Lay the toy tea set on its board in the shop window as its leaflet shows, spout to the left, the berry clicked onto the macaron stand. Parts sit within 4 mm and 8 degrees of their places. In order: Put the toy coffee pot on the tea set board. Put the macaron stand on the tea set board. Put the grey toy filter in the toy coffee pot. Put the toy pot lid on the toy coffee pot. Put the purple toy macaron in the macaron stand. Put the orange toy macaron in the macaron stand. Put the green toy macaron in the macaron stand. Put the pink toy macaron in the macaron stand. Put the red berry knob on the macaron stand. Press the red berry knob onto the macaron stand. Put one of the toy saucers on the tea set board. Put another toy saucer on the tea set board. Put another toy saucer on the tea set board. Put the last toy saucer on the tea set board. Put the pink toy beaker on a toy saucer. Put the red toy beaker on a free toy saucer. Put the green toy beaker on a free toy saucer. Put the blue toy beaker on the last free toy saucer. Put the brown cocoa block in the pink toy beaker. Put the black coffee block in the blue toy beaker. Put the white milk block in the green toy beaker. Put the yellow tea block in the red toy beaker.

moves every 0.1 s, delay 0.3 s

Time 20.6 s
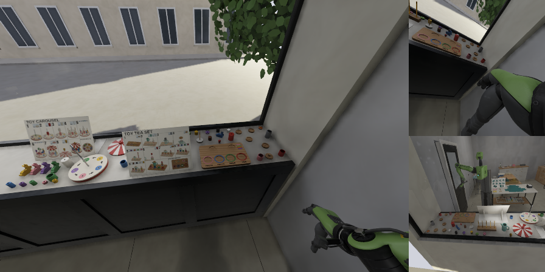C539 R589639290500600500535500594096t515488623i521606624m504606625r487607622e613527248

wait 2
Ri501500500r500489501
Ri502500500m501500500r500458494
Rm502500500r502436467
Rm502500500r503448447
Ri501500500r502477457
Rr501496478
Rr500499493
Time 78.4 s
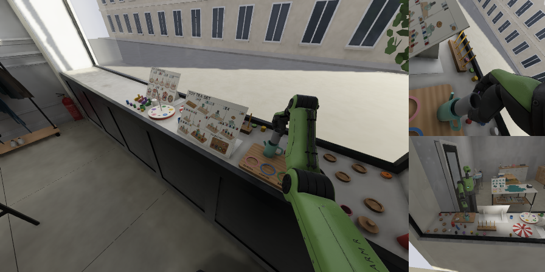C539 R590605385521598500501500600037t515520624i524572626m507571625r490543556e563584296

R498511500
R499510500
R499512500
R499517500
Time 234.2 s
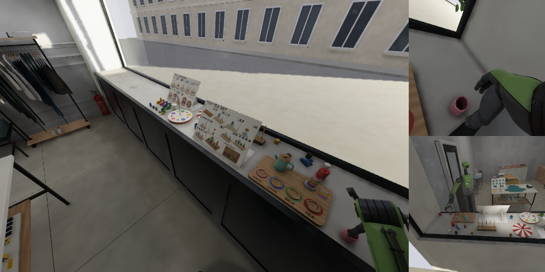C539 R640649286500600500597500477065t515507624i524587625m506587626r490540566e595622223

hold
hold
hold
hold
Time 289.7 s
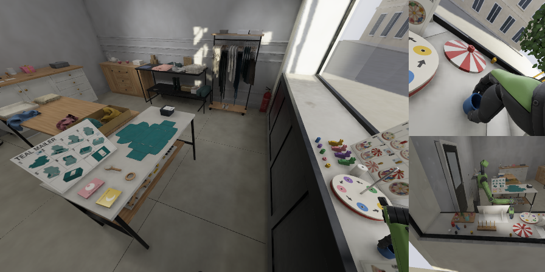C539 R668661279500600500589500455037t515519625i524570626m506571625r490540566e601615230

R495484507500499500500t501514497r500500497
R490479516500493500500
R486479524500486500500r500500497
R483482529500482500500
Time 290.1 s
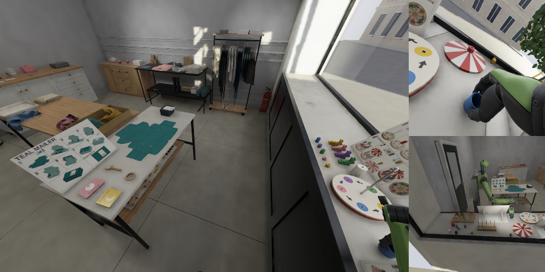C539 R668658280500600500590500456034t515521624i524570625m506571625r490540562e601614231

R481484530500481500500r500501497
R477485530500481500500
R472484529500482500500
R461485522500483500500r500501499
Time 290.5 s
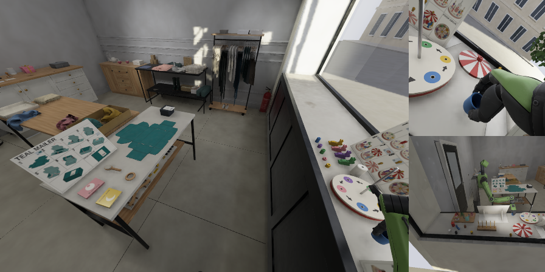C539 R662651290500600500596500474034t515521624i524570626m506570625r490540559e600615232

R451486514500485500500
R444489505500486501500
R443489501500485501500r499501499
R443491500500483501500
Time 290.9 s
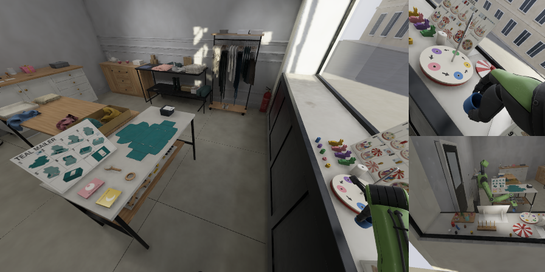C539 R649644299501600500600499499034t515521624i524570626m506570625r490542557e597618234

R445491500500482501500
R448492500500482501500
R451492500500482501500
R455493500499482501500
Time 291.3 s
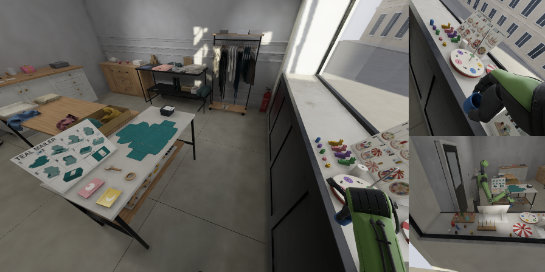C539 R626640300501600500598499521034t515521624i524570625m506570625r489543556e590625230

R459494500499483501500
R468495500500486501500
R477496500500490500500
R487498501
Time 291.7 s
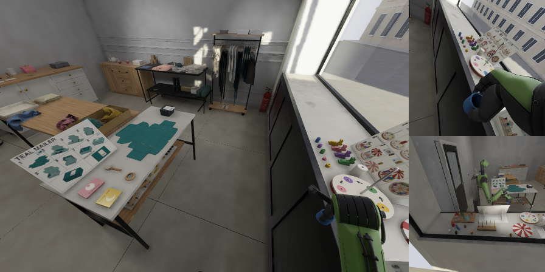C539 R607636300500600500589500546034t515521624i524570625m506570625r489543556e582631228

R495500501500498501500
hold
hold
hold
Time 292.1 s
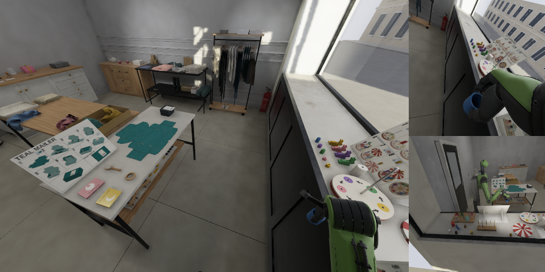C539 R599635299500600500583500556034t515521624i524570625m506570625r489543556e576634228

hold
B497500500
B489500500
B477500500
B465500500
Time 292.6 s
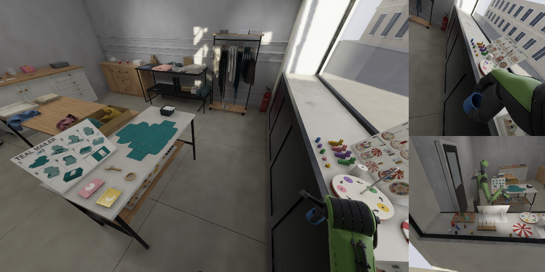C539 R599635300500600500583500556034t515521624i524570625m506570625r489543556e576634228

B454500501
B445500501
B439500500
B434500500
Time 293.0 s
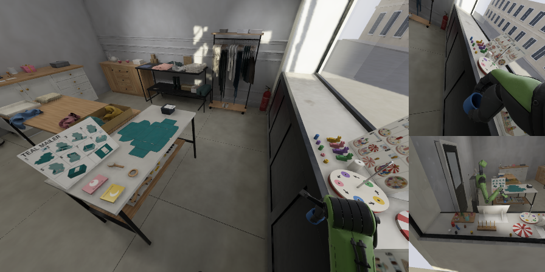C539 R599635299500600500583500556034t515521624i524570625m506570625r489543556e576634230

B432500500
B431500500
B434500499
B439500499
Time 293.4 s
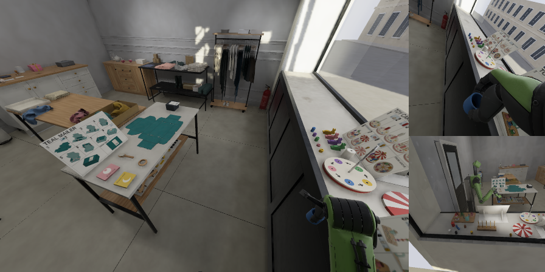C539 R599635300500600500583500556034t515521624i524570625m506570625r489543556e576634228

B447500499
B456500499
B467500500
B479500500
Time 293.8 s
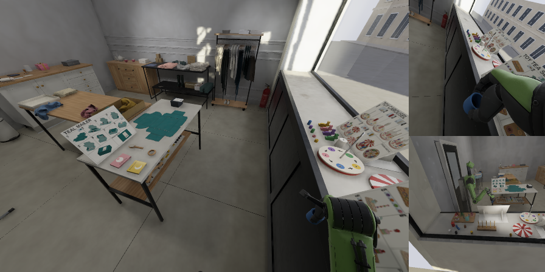C539 R599635300500600500583500556034t515521624i524570625m506570625r489543556e576634229

B491500499
B498500494
B501500484
B501500471
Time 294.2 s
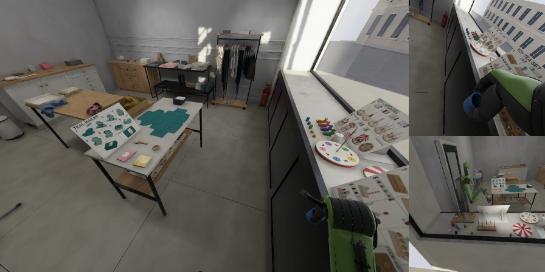C539 R599635300500600500583500556034t515521624i524570625m506570625r489543556e576634230

R500499498500500500500 B500500460
R500499497 B500500450
B500500441
B500500433
